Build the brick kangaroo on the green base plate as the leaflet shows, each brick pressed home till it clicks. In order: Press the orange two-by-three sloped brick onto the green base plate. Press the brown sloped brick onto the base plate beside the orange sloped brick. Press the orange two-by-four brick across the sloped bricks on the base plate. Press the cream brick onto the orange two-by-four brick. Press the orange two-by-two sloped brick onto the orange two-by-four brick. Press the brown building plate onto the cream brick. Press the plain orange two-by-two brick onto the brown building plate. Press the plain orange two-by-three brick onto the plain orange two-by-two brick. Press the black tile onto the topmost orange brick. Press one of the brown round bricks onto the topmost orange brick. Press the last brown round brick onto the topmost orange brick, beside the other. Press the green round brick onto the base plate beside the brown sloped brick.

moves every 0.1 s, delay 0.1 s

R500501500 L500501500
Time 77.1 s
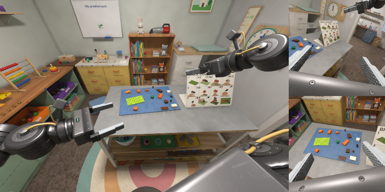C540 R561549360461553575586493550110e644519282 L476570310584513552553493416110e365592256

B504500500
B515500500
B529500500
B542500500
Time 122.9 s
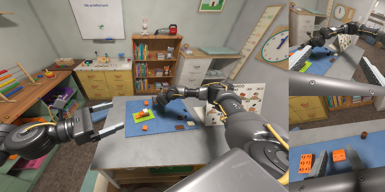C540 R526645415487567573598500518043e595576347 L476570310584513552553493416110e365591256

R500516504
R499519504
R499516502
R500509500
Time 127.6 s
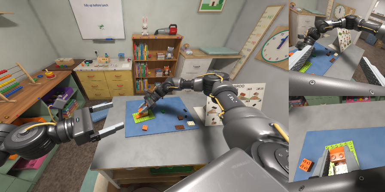C540 R492637372430567474466501594031e586566352 L476569310584513552553493416110e365591256

R500504500
hold
hold
hold
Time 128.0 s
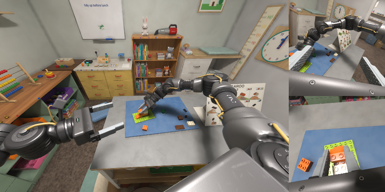C540 R492638373430567474466501594031e586567352 L476569310584513552553493416110e365591256

hold
R502502500
R504503501
R504503501
R504503501
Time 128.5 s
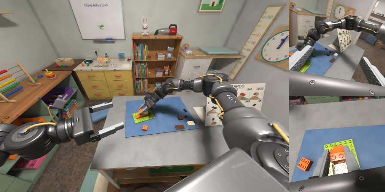C540 R492639373430567474466501594031e587567352 L476569310584513552553493416110e365591256

R502504500
R501505500
R500505500
R500506500
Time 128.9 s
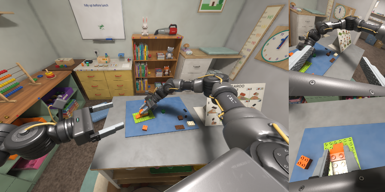C540 R493640373430567474466501594031e587567351 L476569310584513552553493416110e365591256

R500508500501500499500
R500510500
R501511500
R501510500
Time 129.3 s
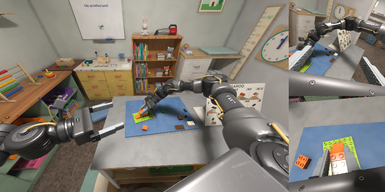C540 R493641374430567475466500594031e586568352 L476569310584513552553493416110e365591257

hold
R501510500500500498500
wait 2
R501506500500500499500
R500502500499500500500
R500501500
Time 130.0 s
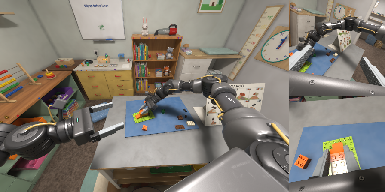C540 R493641374430567475466500594031e587568352 L476569310584513552553493416110e365591257

hold
hold
R500501499500500500510
R500501499500500500509
hold
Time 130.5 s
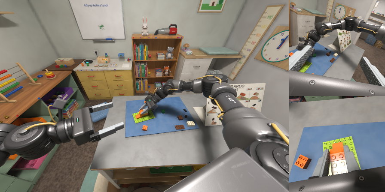C540 R493641373430567474466500594031e587568351 L476569310584513552553493416110e365591256

hold
R500500500
R500494500
R503486499
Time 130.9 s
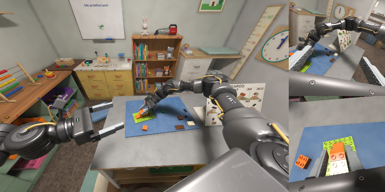C540 R493641373430567474466500594040e587568351 L476569310584513552553493416110e365591256

R512482496501501498500
R523484492502503495503e524478494
R537493487503504492500
R548503483503505490500
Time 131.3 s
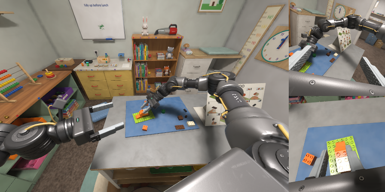C540 R498634371432570477468500595042e593563350 L476570310584513552553493416110e365591256

R554510481503505489500
R555513481503505488500
R555514481503505488500
R556515481502505488500
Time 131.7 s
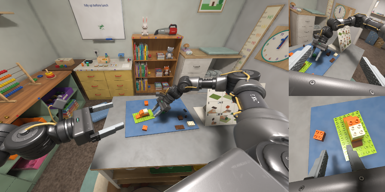C540 R519637364442580485475500597043e608558342 L476570310584513552553493416110e365591256

R556515480502505487500
R555514480502506487500
R555514480502506488500
R552514481502505489500
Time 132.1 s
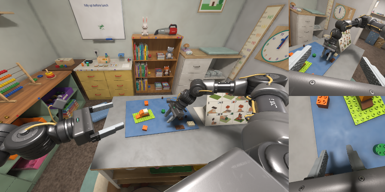C540 R543642356456590493483500598043e622557332 L476570310584513552553493416110e365591256

R543512485501504490500
R530508490500503493500
R516505495500501496500
hold
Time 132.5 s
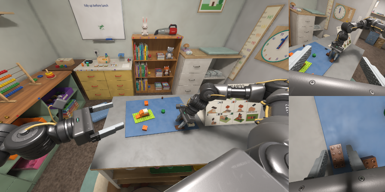C540 R560647350468595497489500599043e631558323 L476570310584513552553493416110e365591256

R500502499500500499500
R500501500
R500501500
hold
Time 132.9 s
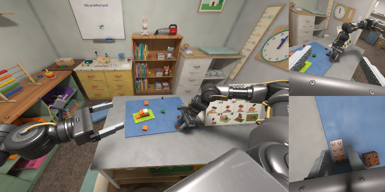C540 R562647350470595497489500599043e632558322 L476570310584513552553493416110e365591256

hold
R499505500
R498509499
R498515499e497500504
R498519500500499500500e495501505
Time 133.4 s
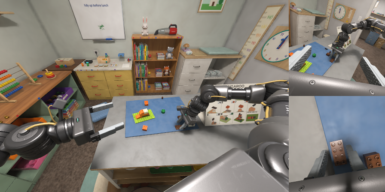C540 R562649350470595497489500599043e631559323 L476570310584513552553493416110e365591256

R498516500e496501504
R499511500
hold
hold
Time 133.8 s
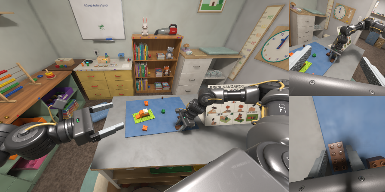C540 R561655350470595496488500599043e629560325 L476570310584513552553493416110e365591256

R500502500500500500477
hold
hold
hold
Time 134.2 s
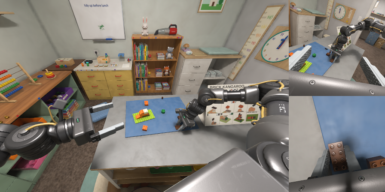C540 R561655350470595496488500599031e629560326 L476570310584513552553493416110e365591256

R499500500
R496493501
R490485504
R478481509500498500500
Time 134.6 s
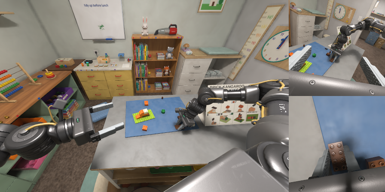C540 R560653350470595496488500599031e629560325 L476570310584513552553493416110e365591256

R464481515500496500500
R454482519500495500500
R449483522500494500500
R448483522500494500500e454484533
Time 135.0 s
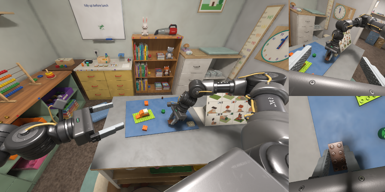C540 R545645356470595495483500598031e620557334 L476570310584513552553493416110e365591256

R449483521500495500500
R448483522500495501500
R449485522500494501500
R448488522500494500500
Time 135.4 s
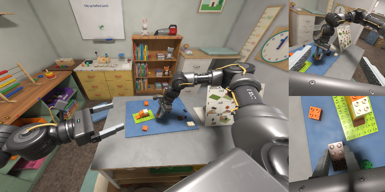C540 R524638365470595492475500597031e600552347 L476571310584513552553493416110e365592256

R450492521501495500500
R454497519501496500500
R463502515501496500500
R477504510
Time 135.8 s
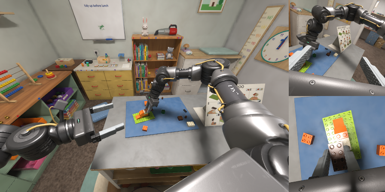C540 R504635373471595490468500595031e579550354 L476571310584513552553493416110e365592256

R489505505
R498504502
R500504501
hold
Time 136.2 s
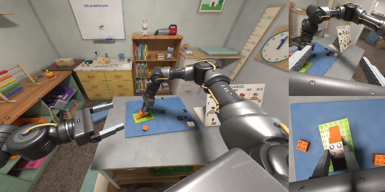C540 R499637375471595490466500594031e571551355 L476571310584513552553493416110e365592256

hold
hold
hold
R501502499499499500500
R502504499
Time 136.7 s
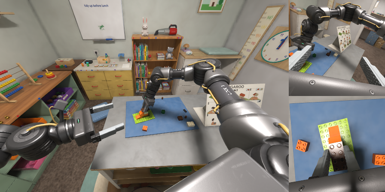C540 R499637375471595490467500594031e571551355 L476571310584513552553493416110e365592256

R501505499500499500500
R501505500
R500505500
R500505500
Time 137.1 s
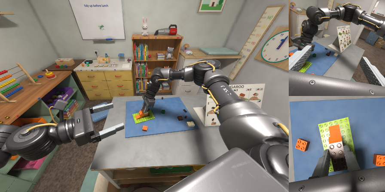C540 R500638375471595489465500594031e571552355 L476571310584513552553493416110e365592256

R500506500
R500509500
R501512500
R501515500500500499500
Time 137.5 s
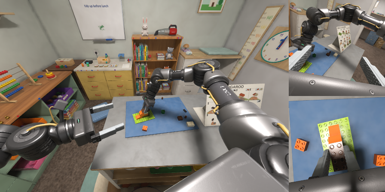C540 R499639376471595490465500594031e571553356 L476571310584513552553493416110e365592256

R501515500
R501514500
hold
hold
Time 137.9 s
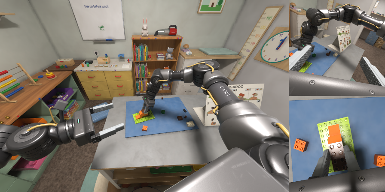C540 R499640376471595490465499594031e571554356 L476571310584513552553493416110e365592257

R501509500
R501504499
R501503499
R501502499
R501502499500500500500
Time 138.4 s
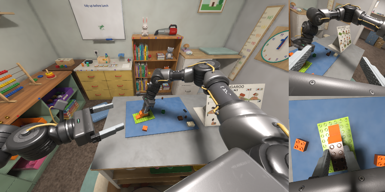C540 R500640375471595490465500594031e572553355 L476571310584513552553493416110e365592256

R501502499500500500510
R501502500499500500509
hold
hold
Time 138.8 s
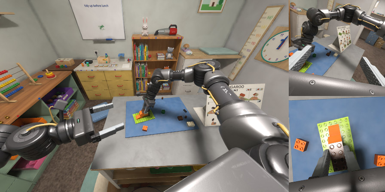C540 R500640375471595489465500594035e572553355 L476571310584513552553493416110e365592256

R499499500
R499492499
R500484497500501501500
R501479492499504504500
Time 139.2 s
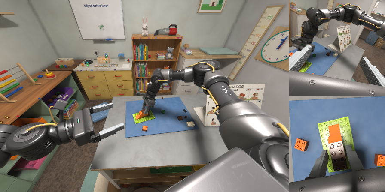C540 R500639375471595489465500594040e572553355 L476571310584513552553493416110e365592256

R501479487498507507500
R501484481497510511500
R501491477497512513500
R502502476497513514500
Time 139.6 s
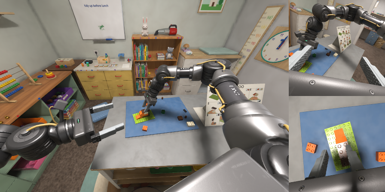C540 R500630370461592490474500597040e582551353 L476571310584513552553493416110e365592256

R502510476497513515500
R502517476498513515500
R501520476499513515500
R501522476500513515500
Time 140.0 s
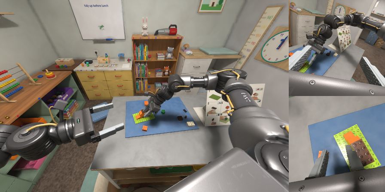C540 R501633360442581496493500600040e599561347 L476571310584513552553493416110e365592256

R502523476500514515500
R503521478501513514500
R503519481501512513500
R502514486502509510500
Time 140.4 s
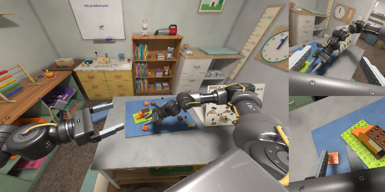C540 R502641350427568509512500599040e611574339 L476571310584513552553493416110e365592256

R502510491501505506500
hold
R500503499
hold
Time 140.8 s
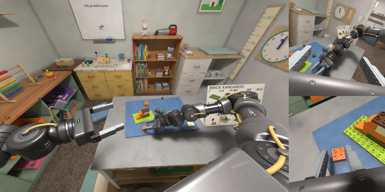C540 R502645346422561516521501598040e616580334 L476571310584513552553493416110e365592256

hold
hold
R497504500501501500500
R495509501e494502504
R493515501
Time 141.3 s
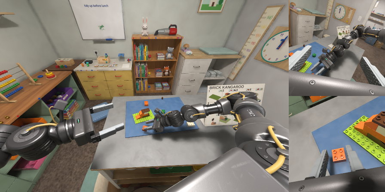C540 R502646346422560517521500598040e615581334 L476571310584513552553493416110e365592256

R493518502
R495516500
R499511500500501501500
hold
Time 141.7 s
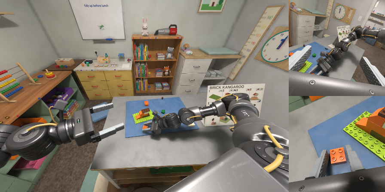C540 R499652347422560517521500598040e612584335 L476571310584513552553493416110e365592256

R500503500
hold
R500501500500500500480
hold
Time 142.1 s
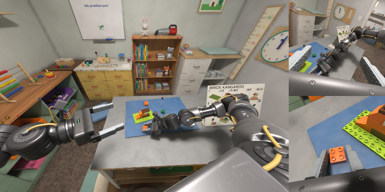C540 R499653347422560518522500598040e611586335 L476571310584513552553493416110e365592256

hold
hold
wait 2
R500499500
R499490502500498500500
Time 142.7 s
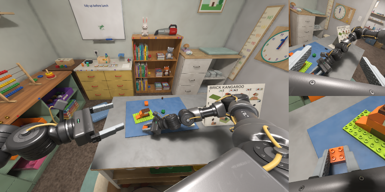C540 R500653347422560518522500598031e612585335 L476571310584513552553493416110e365592256

R499478506500496500500
R498467515500491500500
R498462523500486499500
R497462529500483499500
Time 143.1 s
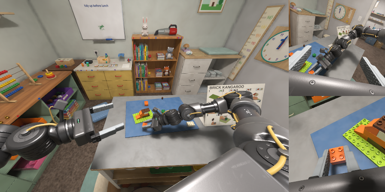C540 R499644350421559513516500599031e612580337 L476571310584513552553493416110e365592256

R496464532500481500500e487468515
R497473533500480500500
R498483533500480500500
R497496531500482500500
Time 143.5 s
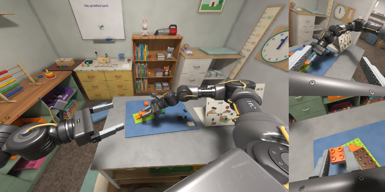C540 R498630363420560492490500599031e607568342 L476571310584513552553493416110e365592256

R497507526500485500500
R498511518500489500500
R499510509500494500500
R500508503
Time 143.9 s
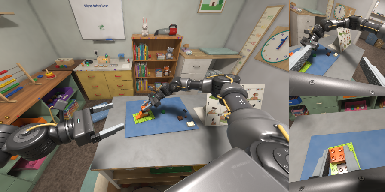C540 R497630373424560474468500595031e595566348 L476571310584513552553493416110e365592256

R501506500
hold
R500502500
hold
